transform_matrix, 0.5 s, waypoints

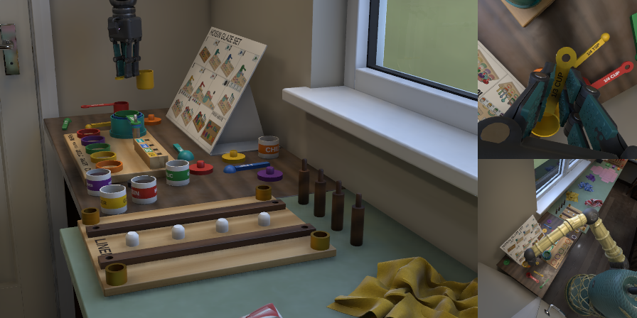R 757 58 163, 1 0 -100, -45 89 -1, 17. Base. Camera 89 -1734 497, 47 83 -30, 87 -50 0
matrix: -0.892 -0.451 0.010 0.757 -0.451 0.892 -0.003 0.058 -0.008 -0.007 -1.000 0.163; gripper: 0.017
base: 0.000 0.000 0.000

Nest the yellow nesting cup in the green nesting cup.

matrix: -0.491 -0.871 0.000 0.707 -0.871 0.491 0.001 -0.075 -0.001 0.001 -1.000 0.161; gripper: 0.007
